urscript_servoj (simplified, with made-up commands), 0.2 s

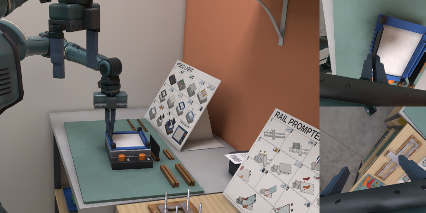R joints 143 59 -103 109 -53 112 -100, 333 -270 444, 0 0 -100, 43 90 0, 110. L joints 73 75 -84 117 81 -83 -38, 379 335 116, 1 1 -100, 99 16 1, 4. Torso joints 436. Base. Camera 431 -1147 620, 8 96 -28, 100 -7 4
right: servoj([2.4954, 1.0247, -1.7918, 1.9047, -0.9201, 1.9485, -1.7481])
right: rq_move(0)
left: servoj([1.2774, 1.3008, -1.4671, 2.0500, 1.4086, -1.4502, -0.6546])
left: rq_move(245)
set_torso([0.436])
set_base([0.000, 0.000, 0.0000])

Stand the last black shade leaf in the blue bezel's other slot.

right: servoj([2.4958, 1.0243, -1.7916, 1.9037, -0.9197, 1.9492, -1.7485])
left: servoj([1.3352, 1.3024, -1.5283, 2.0508, 1.4195, -1.4382, -0.6523])
left: rq_move(228)
set_base([0.000, 0.000, 0.0003])
